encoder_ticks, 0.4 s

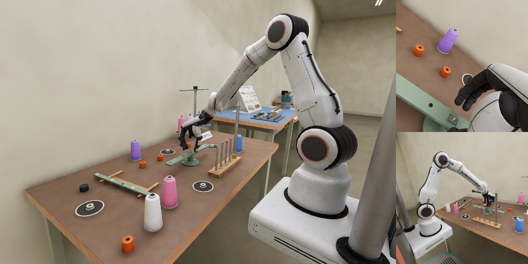R joints 17 23 110 46 22 -75, 676 -110 90, 2 -1 -100, 99 13 2, 45, tips 21 33 177, 34 99 178, 9 99 179, -14 60 81, -32 59 73. Torso joints 438. Base. Camera -11 640 458, 62 -73 -27, -76 -65 3
2241,2310,3295,2569,2293,1194,45,21,33,177,34,99,178,9,99,179,-14,60,81,-32,59,73,438,0,0,2048

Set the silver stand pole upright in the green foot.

2259,2305,3269,2523,2348,1197,51,22,30,177,34,102,178,9,103,178,-14,58,89,-30,55,84,438,0,0,2048
